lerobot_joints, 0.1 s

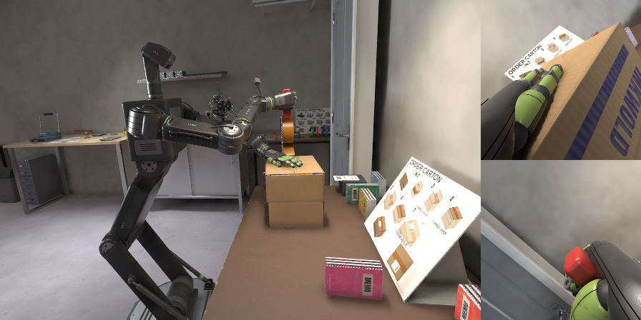R joints 75 7 -67 88 -6 -52 153, 619 150 490, 48 88 0, 87 -48 12, 61, tips 15 -36 107, 20 41 65, 6 40 65, -10 32 61, -20 32 63. L joints 64 29 -84 96 31 -27 40, 542 -49 161, 29 -34 -89, -59 67 -45, 30, tips 56 -103 75, 26 -143 97, 4 -153 102, -18 -145 97, -40 -123 85. Torso joints 466. Base. Camera 453 -1225 528, -7 97 -23, 100 6 -7
{"right_j1.pos": 75.0, "right_j2.pos": 6.5, "right_j3.pos": -67.1, "right_j4.pos": 88.4, "right_j5.pos": -6.2, "right_j6.pos": -52.4, "right_j7.pos": 152.7, "right_grip.pos": 64, "right_thumb_x.pos": 15.4, "right_thumb_y.pos": -36.0, "right_thumb_z.pos": 106.8, "right_index_x.pos": 20.4, "right_index_y.pos": 40.9, "right_index_z.pos": 64.6, "right_middle_x.pos": 6.3, "right_middle_y.pos": 39.6, "right_middle_z.pos": 65.1, "right_ring_x.pos": -9.6, "right_ring_y.pos": 32.4, "right_ring_z.pos": 61.4, "right_little_x.pos": -19.9, "right_little_y.pos": 31.5, "right_little_z.pos": 62.6, "left_j1.pos": 64.2, "left_j2.pos": 29.1, "left_j3.pos": -84.1, "left_j4.pos": 95.6, "left_j5.pos": 31.4, "left_j6.pos": -27.2, "left_j7.pos": 40.3, "left_grip.pos": 31, "left_thumb_x.pos": 56.4, "left_thumb_y.pos": -103.4, "left_thumb_z.pos": 74.8, "left_index_x.pos": 26.2, "left_index_y.pos": -143.0, "left_index_z.pos": 97.0, "left_middle_x.pos": 3.7, "left_middle_y.pos": -153.4, "left_middle_z.pos": 101.6, "left_ring_x.pos": -17.7, "left_ring_y.pos": -144.7, "left_ring_z.pos": 97.4, "left_little_x.pos": -39.8, "left_little_y.pos": -122.6, "left_little_z.pos": 84.8, "t1.pos": 465.6, "forward.pos": 0.0, "left.pos": 0.0, "turn_left.pos": 0.0}

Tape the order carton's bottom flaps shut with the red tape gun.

{"right_j1.pos": 73.3, "right_j2.pos": 9.6, "right_j3.pos": -65.8, "right_j4.pos": 91.9, "right_j5.pos": -7.3, "right_j6.pos": -52.5, "right_j7.pos": 154.5, "right_grip.pos": 67, "right_thumb_x.pos": 15.3, "right_thumb_y.pos": -36.1, "right_thumb_z.pos": 106.7, "right_index_x.pos": 20.6, "right_index_y.pos": 43.3, "right_index_z.pos": 60.2, "right_middle_x.pos": 6.6, "right_middle_y.pos": 43.4, "right_middle_z.pos": 61.4, "right_ring_x.pos": -10.5, "right_ring_y.pos": 34.5, "right_ring_z.pos": 54.3, "right_little_x.pos": -18.6, "right_little_y.pos": 31.8, "right_little_z.pos": 61.7, "left_j1.pos": 64.9, "left_j2.pos": 30.1, "left_j3.pos": -83.7, "left_j4.pos": 98.6, "left_j5.pos": 31.7, "left_j6.pos": -29.9, "left_j7.pos": 41.0, "left_grip.pos": 30, "left_thumb_x.pos": 56.7, "left_thumb_y.pos": -103.1, "left_thumb_z.pos": 75.5, "left_index_x.pos": 25.1, "left_index_y.pos": -141.0, "left_index_z.pos": 99.2, "left_middle_x.pos": 3.7, "left_middle_y.pos": -150.4, "left_middle_z.pos": 105.6, "left_ring_x.pos": -18.0, "left_ring_y.pos": -143.9, "left_ring_z.pos": 98.7, "left_little_x.pos": -39.7, "left_little_y.pos": -122.6, "left_little_z.pos": 84.8, "t1.pos": 464.6, "forward.pos": 0.1, "left.pos": -0.1, "turn_left.pos": 0.0}
